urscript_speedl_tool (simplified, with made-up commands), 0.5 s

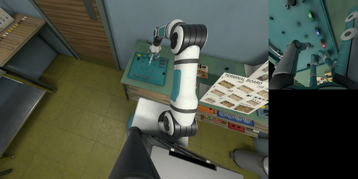R 191 723 637, 1 100 -1, 99 -1 -11, 29, tips 0 -23 147, 113 -36 129, 13 18 146, -13 18 146, -111 -36 131. Base. Camera 818, 0 93 36, 100 0 0

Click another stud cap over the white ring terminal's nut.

speedl(in_tool([0.035, -0.255, 0.036, 0.00, 0.00, 0.27]), a=5)
rq_move(209)
set_thumb([0.000, 0.000, 0.000])
set_index([0.000, 0.000, 0.000])
set_middle([0.000, 0.000, 0.000])
set_ring([0.000, 0.000, 0.000])
set_little([0.000, 0.000, 0.000])
set_base([0.000, 0.000, 0.000])
